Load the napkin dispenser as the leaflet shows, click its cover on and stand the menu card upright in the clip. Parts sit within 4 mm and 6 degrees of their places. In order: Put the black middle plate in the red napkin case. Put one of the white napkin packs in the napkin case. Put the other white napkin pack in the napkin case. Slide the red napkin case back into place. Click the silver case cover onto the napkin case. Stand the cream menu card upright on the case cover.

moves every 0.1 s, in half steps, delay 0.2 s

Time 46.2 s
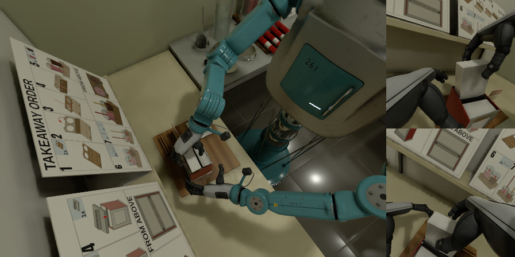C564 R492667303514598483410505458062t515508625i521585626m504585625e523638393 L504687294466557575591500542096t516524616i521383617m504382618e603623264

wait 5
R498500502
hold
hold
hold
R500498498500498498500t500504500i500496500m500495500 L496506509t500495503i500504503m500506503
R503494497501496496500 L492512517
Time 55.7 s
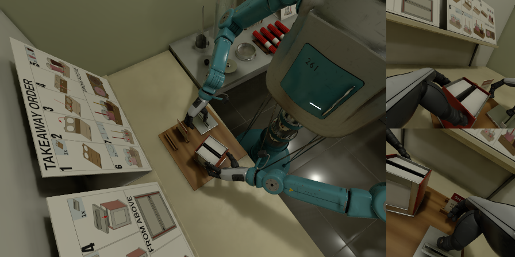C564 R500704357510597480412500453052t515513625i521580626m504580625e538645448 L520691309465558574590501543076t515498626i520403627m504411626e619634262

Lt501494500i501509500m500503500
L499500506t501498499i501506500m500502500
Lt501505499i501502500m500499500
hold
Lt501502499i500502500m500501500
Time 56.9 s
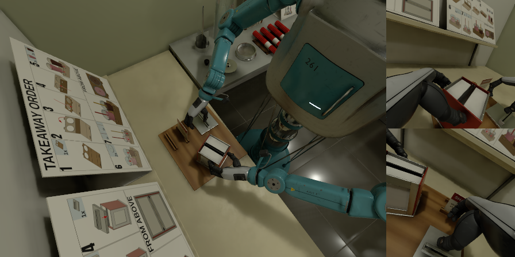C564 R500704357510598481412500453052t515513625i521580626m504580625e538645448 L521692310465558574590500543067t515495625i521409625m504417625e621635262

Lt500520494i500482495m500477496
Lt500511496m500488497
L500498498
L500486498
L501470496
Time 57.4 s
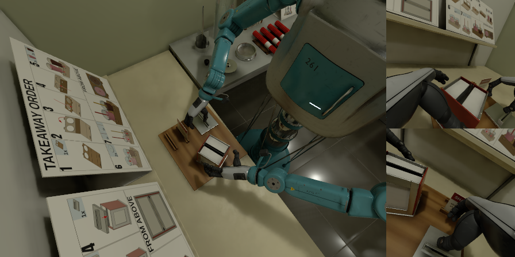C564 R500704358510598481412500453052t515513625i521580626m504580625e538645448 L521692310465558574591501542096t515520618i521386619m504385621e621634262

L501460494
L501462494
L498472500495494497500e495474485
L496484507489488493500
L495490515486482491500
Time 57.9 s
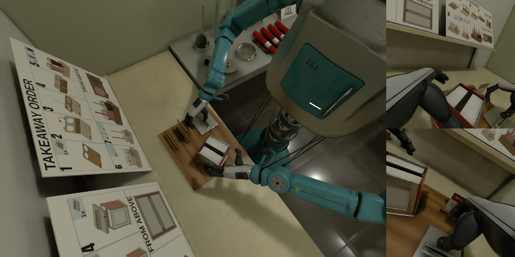C564 R500704358510598481412500453052t515513625i521580626m504580625e538645448 L521684309465558573590501543096t515521618i521385619m504385621e621630258

L492492519482478490500
L491490521480478487500
L491492521481476485500
L489492520483476486500
L489494520483476486500
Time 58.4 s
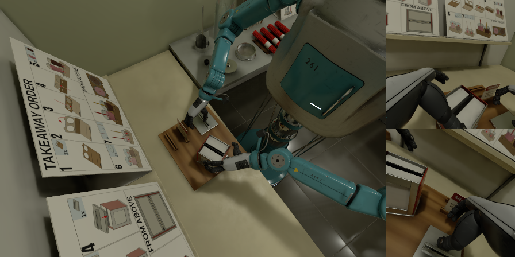C564 R500704358510598481412500453052t515513625i521580626m504580625e538645448 L520681313459572557581500558096t515521618i521385619m504385621e617628259

L489496520483476484500
L490496518484476482500
L490498518484476482500e444494541
L490500518486478482500
L490502516487482485500
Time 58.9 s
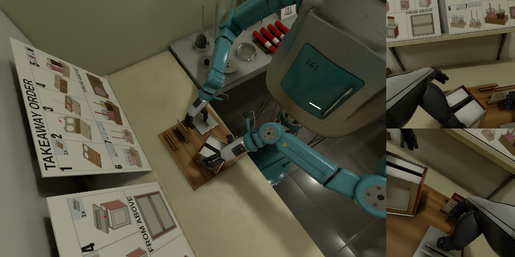C564 R500704358510598481412500453052t515513625i521580626m504580625e538645448 L517680317460584536567499575096t515521618i521385619m504385621e606629267

L493504511491486488500
L497520505
L500536502498496498500
L502540500
L500536500
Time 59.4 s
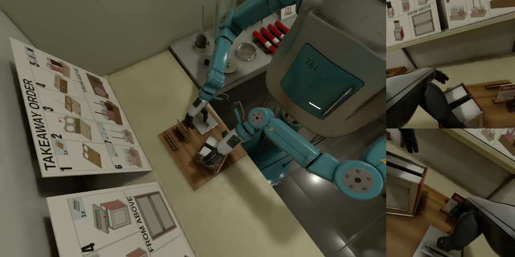C564 R500704358510598481412500453052t515513625i521580626m504580625e538645448 L515684320466591524557499582096t515521618i521385619m504385621e596629276

L500522500
hold
hold
hold
hold
hold
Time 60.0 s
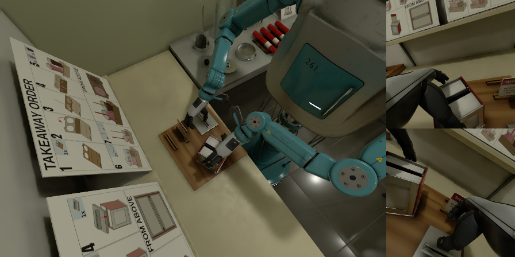C564 R500704358510598481412500453052t515513625i521580626m504580625e538645448 L516690320465591524556499583096t515521618i521385619m504385621e597632278

hold
L498502498t500495503i500506504m500506503
L497502497
Lt500494503i500509504m500505503
Lt500495502i500509503m500505502
Lt500496502i500506502m500505502
Li501500500m500505501
Lt500497501i500498499m500504500
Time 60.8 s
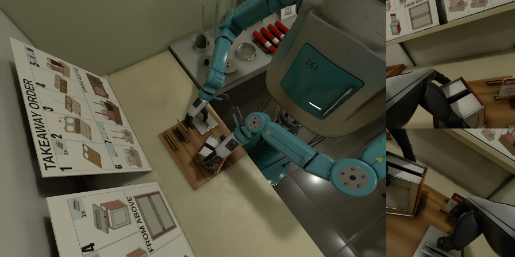C564 R500704358510598481412500453052t515513625i521580626m504580625e538645448 L515690319465591524556499583096t515515622i521396625m504392624e597632278

Lt500496501m500505500
Lt500501500m500506500
Lm500506501
Lm500506501
Lt500487503i500503501m500502500
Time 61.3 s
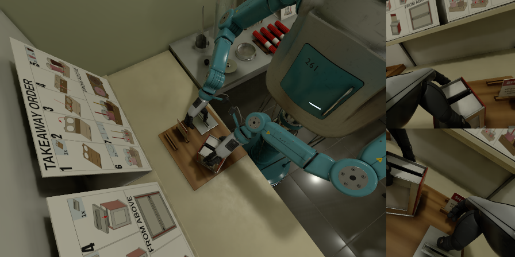C564 R500704358510598481412500453052t515513625i521580626m504580625e538645448 L515690319465591524556500583096t515512623i521397625m504400625e597632278

Lt500474505i500511503m500506500
Lt501464504i500518504m500511500
Lt501464503i499521504m500514500
Lt501465502
hold
L498502498500502500500
L495504497
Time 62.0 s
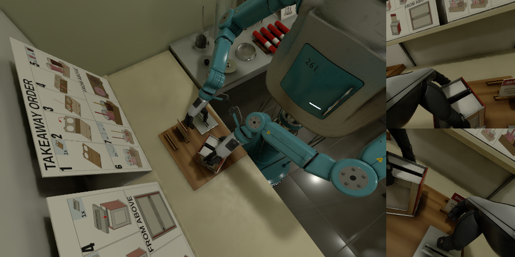C564 R500704358510598481412500453052t515513625i521580626m504580625e538645448 L515690319465591524556499583093t515508624i521399626m504401625e597632278

L488504491500504500500e495490497
L479504483500506500500
L473504475500506498500
L471504473500506498500
L472504471500506500500
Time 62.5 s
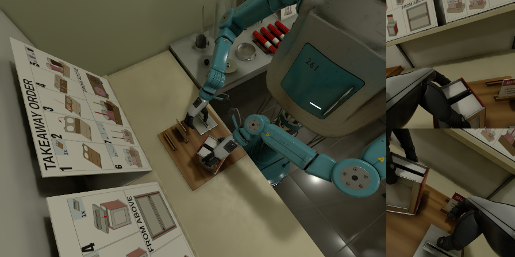C564 R500704358510598481412500453052t515513625i521580626m504580625e538645448 L513690318466590525559500581093t515510624i520400626m504403626e597631278

L472504471500506500500t500462503i500518503m500511500
L475504474500506500500
L480502479500504500500
L485502484
R498500500 L492502488500502500500
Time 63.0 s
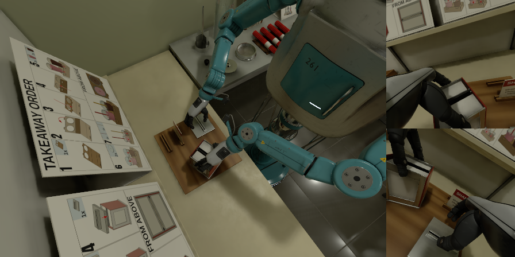C564 R500704358510598481412500453052t515513625i521580626m504580625e538645448 L507690313467590528564499577093t516511623i521401626m504404626e596629277

hold
hold
Lt499461503m501510500
hold
hold
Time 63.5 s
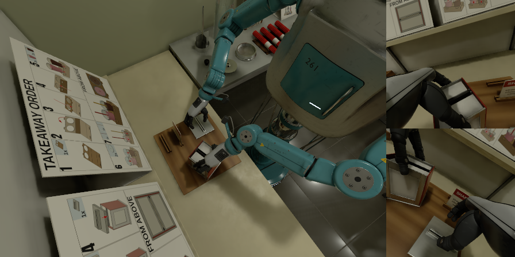C564 R500704358510598481412500453052t515513625i521580626m504580625e538645448 L506689312468590528564499576093t516511623i521401626m504404626e596628276

L497496495
L497490495
L500488498498506500500e498486489
L509486506500514500500e502484482
L519490515500522500500t503464503m500512499e512486476
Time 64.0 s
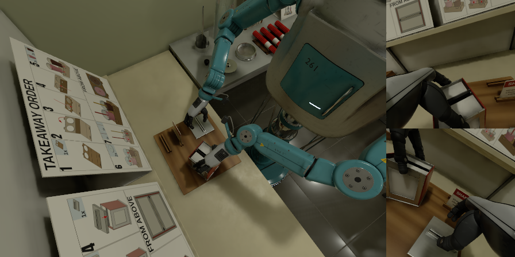C564 R500704358510598481412500453052t515513625i521580626m504580625e538645448 L506689311468591528565499576092t513509624i521401626m504402626e596627276

L526492520500530500500
L530490523500534500500t505465502m500514499
L530490523500534498500
L528496521500532498500
L525500518500530500500
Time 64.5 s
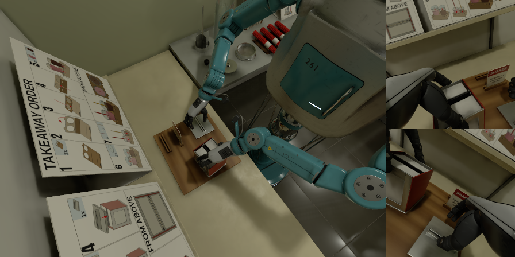C564 R500704358510598481412500453052t515513625i521580626m504580625e538645448 L512687316475591534581500559091t513507624i521401626m504401626e599625270

L519502515502522500500
L514506509502514498500
L507508506t504467502i498519503m501515499
L503510505e493496503
L503510505501502496500
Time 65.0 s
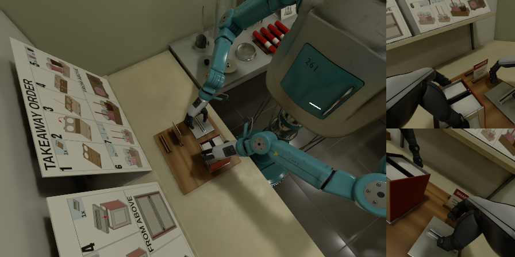C564 R500704357510598481412500453052t515513625i521580626m504580625e538645448 L517688319481590539591501542091t514506624i521400626m504401626e602624266

hold
hold
R505516513500498500500t500504500i500497500m500497500 L508514508t501475503i499514503m501511500
R511532523500496500500t500506500i500495500m500495500 L512516509t500492501i500504501m500504500
R512542521i500495500m500495500 Lt500501500i500499500m500499500
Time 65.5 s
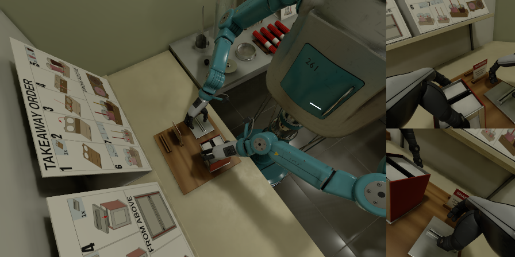C564 R500704358510598481412500453052t515513625i521580626m504580625e538645448 L517688319481590538591502541091t515507624i521400626m504401626e602624266

R506540512t500505500i500494500m500495500 L507510506i500499500m500499500
R502526502t500504500i500493500m500495500 L506492499t501501500i500499499m500498500
R502510500t500504500i500494500m500495500 L508472492t501501500i500499500
Rt500504500i500493500m500495500 L509458486t500505498i500495497m500494499
Rt500505500i500493500m500495500 L512454482502500498500t500512494i500483491m500487495
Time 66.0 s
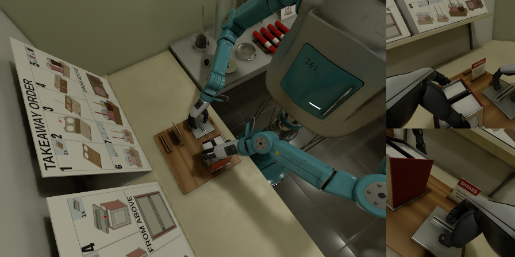C564 R502713361510598481412500452035t515521625i521570626m504572625e541646449 L518688320482590539591500541096t515509624i521398625m504398625e602624266

Rt500505500i500493500m500495500 L519464469506500501500m500487495e524472466
Rt500505500i500493500m500495500 L529476455510500502500i500493495m501493496e545476457
Rt500505500i500493500m500495500 L543482438513500505500t502502499i500500499e567480449
Rt500505500i500493500m500495500 L552480426517500506500t501500500i500502501
Rt500505500i500498499m500495500 L557480419519500506500
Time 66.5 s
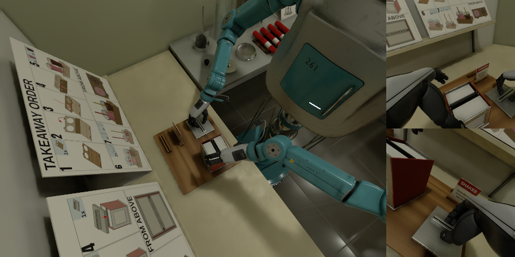C564 R502713361510598481412500452019t515528625i521559626m504565625e541646449 L525678310481587545591499541096t516521618i521385618m504385620e612616255

Rt500505500m500495500 L558482417519500506500t500500499
Rt500501499m500495500 L555484420519500506500t499500499
Rt500500499m500495500 L551486428517500506500
Rm500495500 L540488441513500505500e550458480
Rm500495500 L528492457509500504500
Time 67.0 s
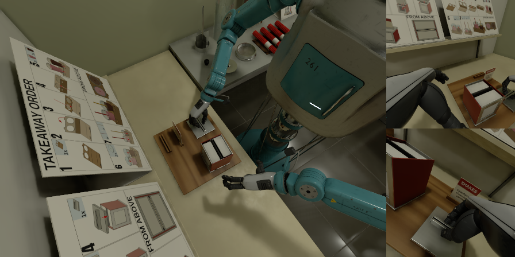C564 R502713361510598481412500452012t515531625i521558626m504558625e541646449 L538673292476579557591498541096t516521618i521386619m504385620e631611245

Rt500506499i500497499m500499499 L515496479
Rt501515496i499492497m500497498 L506500493
Rt502523492i499487495m500494496
Rt503524491i499486494m501492496
Rt502520493i499488495m501493497
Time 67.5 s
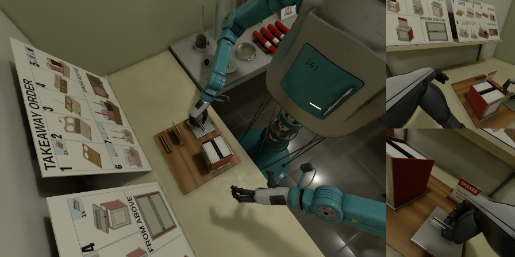C564 R502713361510598481412500452009t515532624i521556625m504556625e541646449 L543671284474575561591498541096t516521618i521386619m504385620e639604243

Rt502516495i499491497m500495498
hold
Rt502517494i499490496 L500500502
Rt502519493i499488495m501493497
Rt502522492i499487494
Rt502520493i500488495
Rt502516495i500491497m500495498
hold
Rt503516495
hold
hold
hold
Rt502516495
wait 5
R500482498
R501458494498500500500
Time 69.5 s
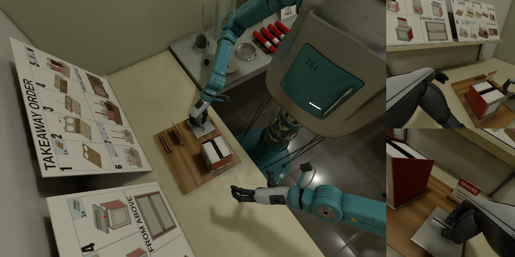C564 R502713361510598481412500452009t515532624i521556625m504556625e541646449 L543671285474575561591498541096t516521618i521386619m504385620e639604243

R504432484
R508418475496500501500
R509408469496502501500
R510406465496502499500e474490486
R514410458496502499500e473494475
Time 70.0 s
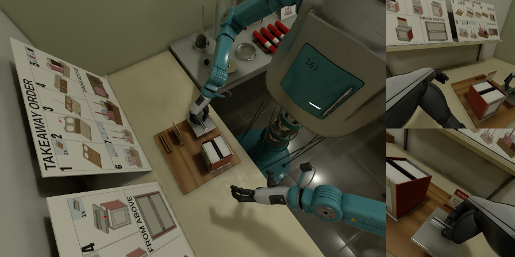C564 R503701358510597479412499452009t515532624i520556625m504557625e539644450 L543671285474575561591498541096t516521618i521386619m504385620e639604243

R514416454496500499500e478504462
R520434447498500500500e485516447
R524456438e488524434
R529478425502500502500
R534492413503500503500
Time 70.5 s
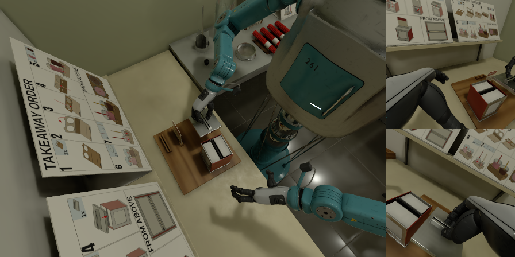C564 R506679347510597476412497453009t515532624i520556625m504557625e533644442 L543671285474575561591498541096t516521618i521386619m504385620e639604243

R537502410503502503500 L500500500
R535510416
R527514434502500500500
R518512455502500500500
R510506476502500502500
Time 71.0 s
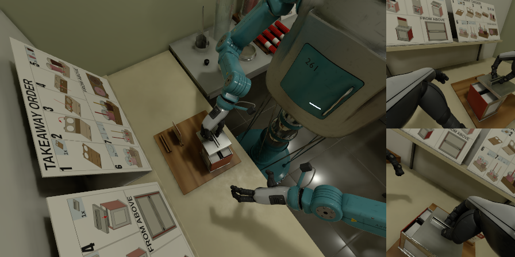C564 R516677324508597478411497454009t515532624i520556625m504557625e535652415 L543671285474575561591498541096t516521618i521386619m504385620e639604243

hold
hold
hold
hold
hold
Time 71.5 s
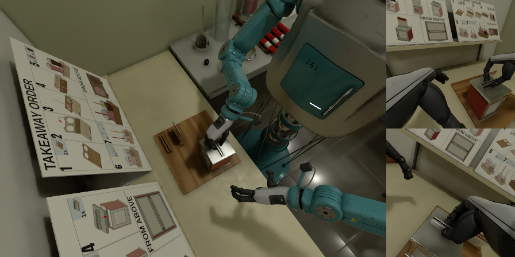C564 R517678319507598480411497454009t515532624i520556625m504557625e536653411 L543671285474575561591498541096t516521618i521386619m504385620e639604243

hold
R500502502498502500500
R500506502498506500500
R500510502498506500500
R500510502498504500500
R500510502
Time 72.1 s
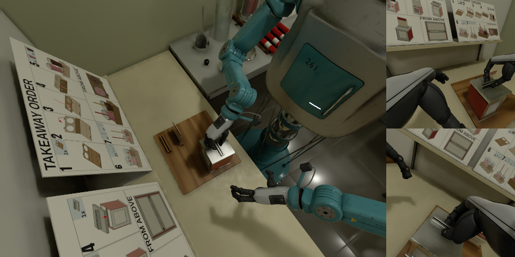C564 R517679320507597478410496456009t515532624i520556625m504557625e537653412 L543671285474575561591498541096t516521618i521386619m504385620e639604243

R500510500e497498503
R502512500
R500510500
R500510500
R500510500
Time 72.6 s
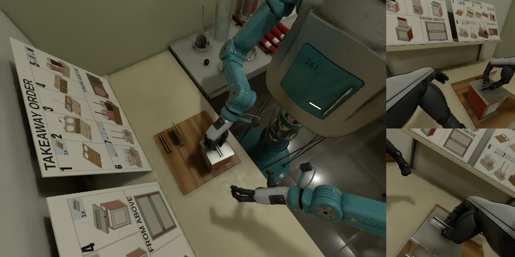C564 R517682320506597478410496457009t515532624i520556625m504557625e537654413 L543671285474575561591498541096t516521618i521386619m504385620e639604243

R500508500
R500500500
hold
hold
hold
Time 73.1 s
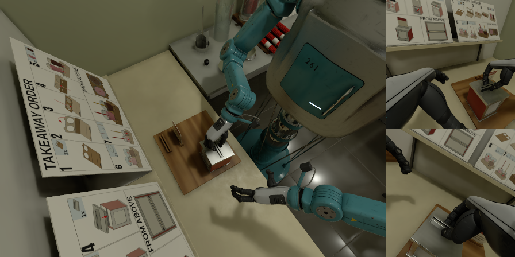C564 R517683320506597478410496457009t515532624i520556625m504556625e538654413 L543671285474575561591498541096t516521618i521386619m504385620e639604243

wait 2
R500506502
R500512502
R500516502
R500522502
R500526502
R500528502
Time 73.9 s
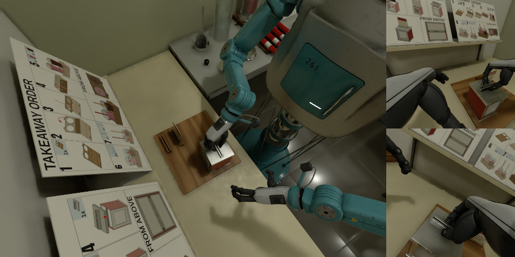C564 R517684320506597477410495457009t516532624i520556625m504556625e538654413 L543671285474575561591498541096t516521618i521386619m504385620e639604243

R502530502m500497499
Rt501517495
R502524502
R500516502t500514496
R500510502
R500502502
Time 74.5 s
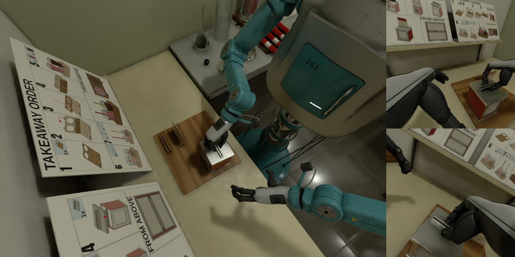C564 R517684320506597476410495457009t516532624i520556625m504556624e538654414 L543671285474575561591498541096t516521618i521386619m504385620e639604243

R500498502t501514496
R500494502
hold
Rm500496498
Rt500514496
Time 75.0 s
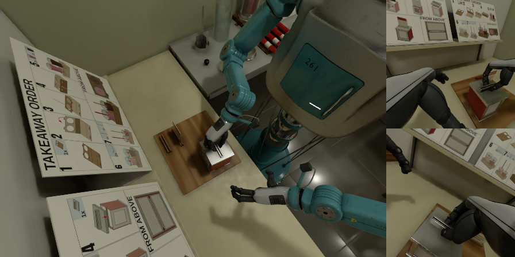C564 R517684320507597478410496457009t516532624i520556625m504557625e538654413 L543672285474575561591498541096t516521618i521386619m504385620e639604243

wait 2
Rt501507498i500495498m500498499
Rt501500500i501500500m501500500
Rt500499500i500501500m500501500
R500494502t500499500i500501500m500502500
R500482502t500498500i499502500m500502500
R497466503t500498500i499503500m500503500
R490462510498498498500t500493500i500510500m500510500
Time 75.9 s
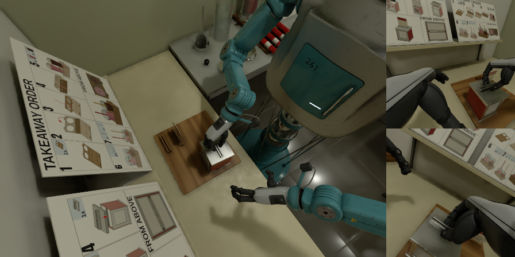C564 R517682320506597478410496457013t516530625i521558626m504558625e538654413 L543671285474575561591498541096t516521618i521386619m504385620e639604243

R476470517497498497500t500495500
R453482528491498494500t500497500i501507500
R432492540488498491500e472476561
R417504549484496490500
R410514551482496488500
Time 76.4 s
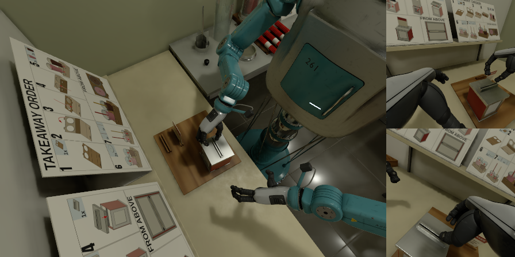C564 R510675324510596473410497456029t516524625i521568626m504568625e534652417 L543671285474575561591498541096t516521618i521386619m504385620e639604243

R410524551482496488500
R411526550482496490500
R415526548484498490500
R420526545484498490500
R435536541485498493500
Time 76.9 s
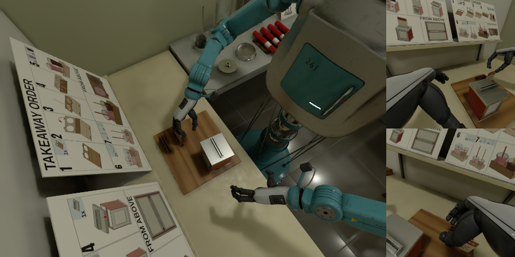C564 R488679337520589460412499453030t516524625i521569626m504569625e529644434 L543671285474575561591498541096t516521618i521386619m504385620e639604243

R454546539487500493500
R474548533491500494500
R486540526495500497500
R493524513
hold
